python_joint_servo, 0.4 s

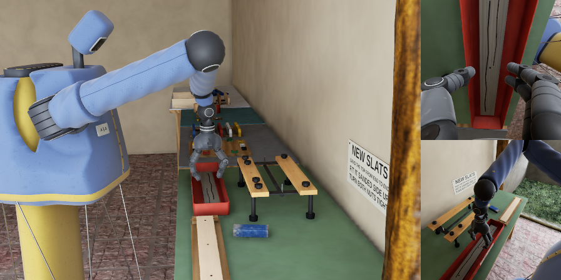R joints 113 5 -105 122 -64 12 10, 500 160 82, -2 5 -100, -96 -29 0, 64, tips 0 -45 176, 15 42 178, -15 42 178. Torso joints 598. Base. Camera 925 -1608 650, -22 95 -23, 97 22 -3
arm.servo_j([1.970, 0.090, -1.835, 2.132, -1.115, 0.206, 0.178])
arm.gripper.move(0.064)
arm.move_thumb(0.000, -0.045, 0.176)
arm.move_index(0.015, 0.042, 0.178)
arm.move_middle(-0.015, 0.042, 0.178)
torso.move(0.598)
base.move(0.000, 0.000, 0.000)

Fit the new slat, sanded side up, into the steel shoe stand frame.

arm.servo_j([2.008, 0.230, -1.881, 2.217, -1.152, 0.214, 0.102])
arm.gripper.move(0.066)
arm.move_index(0.015, 0.043, 0.178)
arm.move_middle(-0.015, 0.043, 0.178)
